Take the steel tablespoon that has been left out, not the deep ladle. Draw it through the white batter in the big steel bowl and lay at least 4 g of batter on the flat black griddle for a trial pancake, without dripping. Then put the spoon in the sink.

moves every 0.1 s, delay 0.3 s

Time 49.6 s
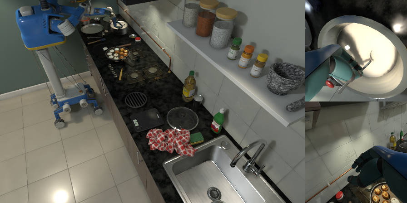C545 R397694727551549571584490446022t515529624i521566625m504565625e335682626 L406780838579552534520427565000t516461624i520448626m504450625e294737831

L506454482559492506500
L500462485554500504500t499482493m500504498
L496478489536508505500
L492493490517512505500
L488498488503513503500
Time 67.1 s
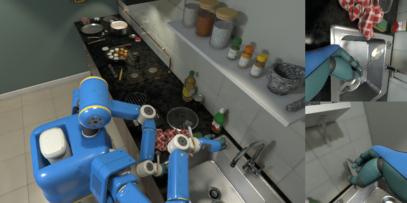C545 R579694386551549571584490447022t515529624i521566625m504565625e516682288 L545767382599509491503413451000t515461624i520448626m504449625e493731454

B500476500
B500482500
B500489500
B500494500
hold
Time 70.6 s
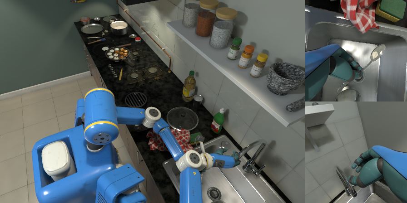C545 R587694370551549571584490447022t515529624i521566625m504565625e526682269 L579792396587550498545420460000t515461624i520448626m504449625e501730448

L494543503498504513500
L496546502497503509500e497515477
L497546502496501505500e496515477
L499542502496500502500
L498537501497500501500
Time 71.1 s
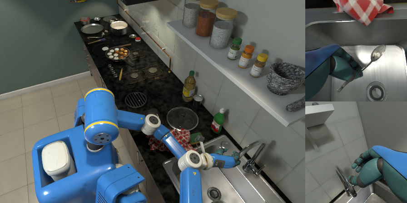C545 R587694370551549571584490447022t515529624i521566625m504565625e526682269 L576814398567574491563437456000t514461624i520448626m504449625e500737439

L498531501498500501500
L498521501499500500500
L498513501
L498507501
L498502500
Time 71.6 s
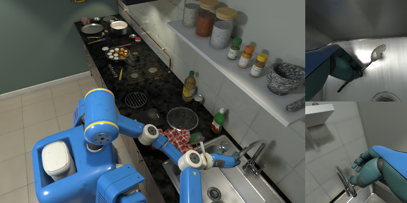C545 R587694370551549571584490447022t515529624i521566625m504565625e526682269 L576834399564576486566437459000t514461624i520448626m504449625e497745427

Lt503482493
hold
L498498501
hold
hold
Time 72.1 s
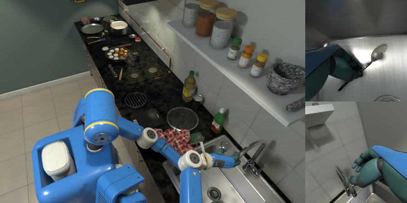C545 R587694370551549571584490447022t515529624i521566625m504565625e526682269 L576838398564575486565437459000t514461624i520449626m504449625e496747423

hold
L498498501
hold
L498498501
L498498501
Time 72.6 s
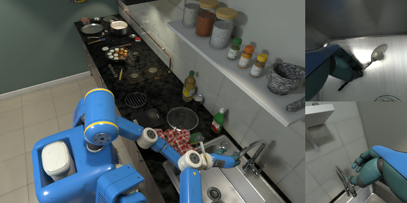C545 R587694370551549571584490447022t515529624i521566625m504565625e526682269 L576838399564575486565437459000t514461624i520449626m504449625e496747423

hold
hold
Lt502487495i500511496m500504498
Lt501496499i500503499m500501499
Lt500501500i500499500m500499500
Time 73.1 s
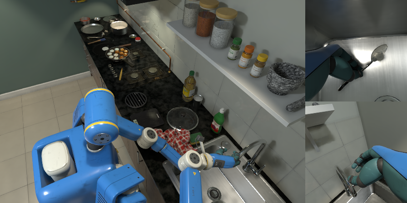C545 R587694370551549571584490447022t515529624i521566625m504565625e526682269 L576838399564575486565437459000t514461624i520449626m504449625e496747423

Lt500503500i499496500m500497500
Lt500504500i499492501m500493500
Lt501513499i500481499m500488500
Li501479498m500485500
Lt501505500i502488498m501481501
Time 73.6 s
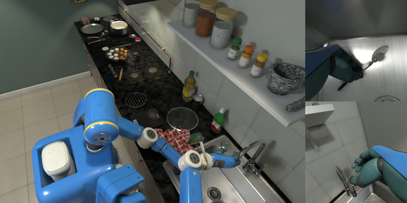C545 R587694370551549571584490447022t515529624i521566625m504565625e526682269 L576838399564575486566437459001t514465625i519449626m504447625e496747423

Li501496499m501481502
Li501500501m501482503
Li501501501m500483504
Lt500499500i501502501
Li500502500m499484504
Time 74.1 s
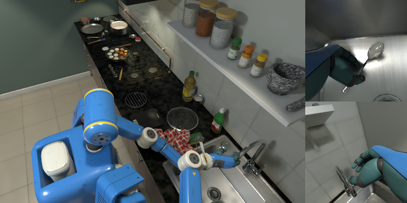C545 R587694370551549571584490447022t515529624i521566625m504565625e526682269 L576837398564575486565437459024t515474624i520431625m505439622e496747423

Lm499483505
Lm499482505
Lm499481506
Lt500504500i500496500m498477505
L497501503t500516500i500484500m498463501
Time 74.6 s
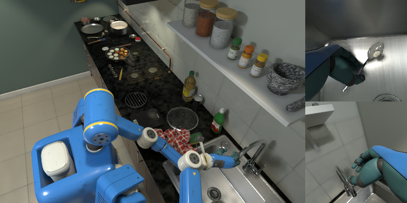C545 R587694370551549571584490447022t515529624i521566625m504565625e526682269 L576836398564576486566437459023t515473624i521434625m505436623e496747423

L496497504t500517500i500483500m498461500
L495487504m499461498
L495476503m499465497
L495463501
L495453499m500497499
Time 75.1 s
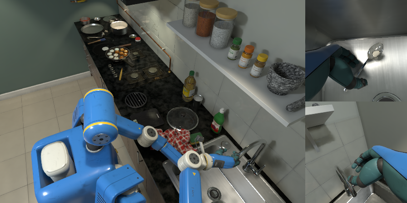C545 R587694370551549571584490447022t515529624i521566625m504565625e526682269 L576834398564576486566437458053t515487625i521418625m504419625e496746425

L494446498m501518502e509473527
L493442497m501521503
L492440497m501518502
L492440497
L493441498m500505500
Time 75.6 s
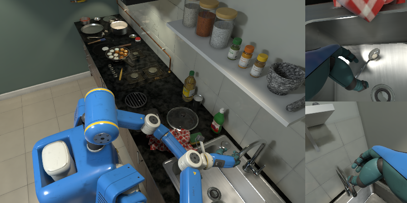C545 R587694371551549571584490447022t515529624i521566625m504565625e526682269 L574817398564575486566437459069t515491624i521416625m503397624e499738441

L493444497
L493450497
L494457498
L495466499
L496472499
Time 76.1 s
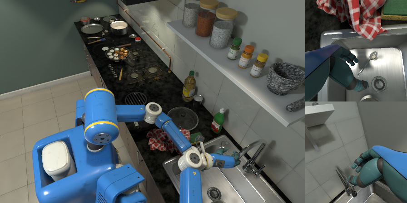C545 R587694371551549571584490447022t515529624i521566625m504565625e526682269 L570785397564575486565437459060t515490625i521416625m504415625e502723450

L497483499
hold
hold
hold
hold
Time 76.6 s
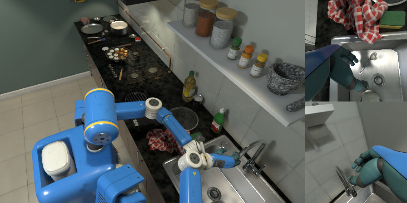C545 R587694370551549571584490447022t515529624i521566625m504565625e526682269 L568772396564575486565437459060t515490625i521416625m504416625e503716452

hold
hold
hold
hold
hold
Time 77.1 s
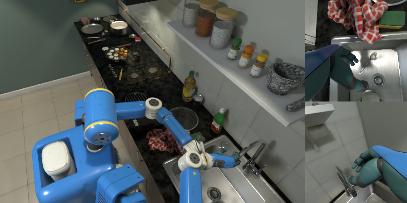C545 R587694370551549571584490447022t515529624i521566625m504565625e526682269 L569772396564575486566437459060t515490625i521416625m504416625e503716452

hold
hold
hold
hold
hold
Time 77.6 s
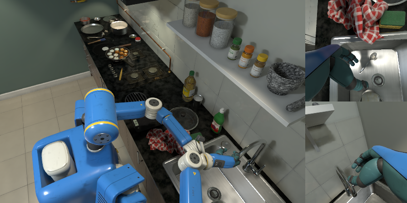C545 R587694370551549571584490447022t515529624i521566625m504565625e526682269 L569772396564575486566437459060t515490625i521416625m504416625e503716452

hold
hold
hold
hold
hold
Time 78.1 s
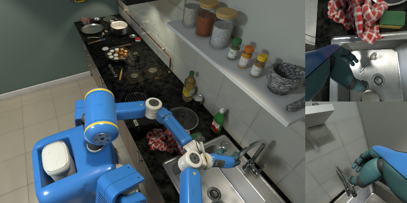C545 R587694370551549571584490447022t515529624i521566625m504565625e526682269 L569772396564575486566437459060t515490625i521416625m504416625e503716452

hold
hold
hold
hold
hold
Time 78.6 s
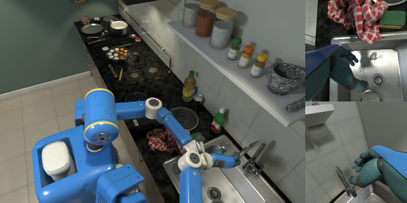C545 R587694370551549571584490447022t515529624i521566625m504565625e526682269 L569772396564575486566437459060t515490625i521416625m504416625e503716452

done
